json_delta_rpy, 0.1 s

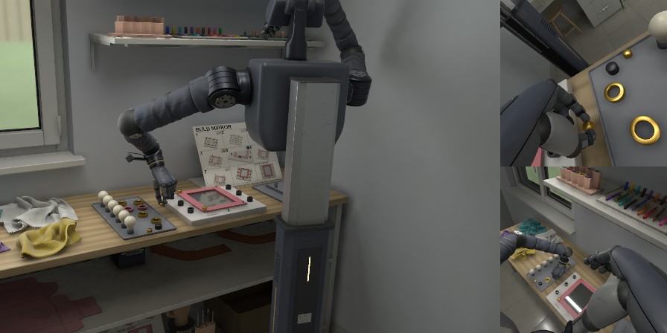R 288 -28 1460, -33 38 -87, 76 65 0, 96, tips 15 -12 123, 21 106 124, 4 106 125, -13 107 122, -28 104 102. L 379 369 817, 0 0 -100, 90 43 0, 4, tips 15 -32 124, 16 -60 125, 6 -44 70, -10 -40 61, -21 -40 55. Base. Camera -1414 618 1503, 91 -30 -28, -30 -95 5

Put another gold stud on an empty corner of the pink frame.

{"left": {"position": {"x": -0.4, "y": -23.3, "z": 2.1}, "rotation": {"roll": 0.1, "pitch": -0.1, "yaw": 3.4}, "grip": 0.00, "middle": {"middle_x": 0.0, "middle_y": -0.1, "middle_z": -1.0}, "ring": {"ring_x": 0.1, "ring_y": -0.5, "ring_z": -1.3}}}
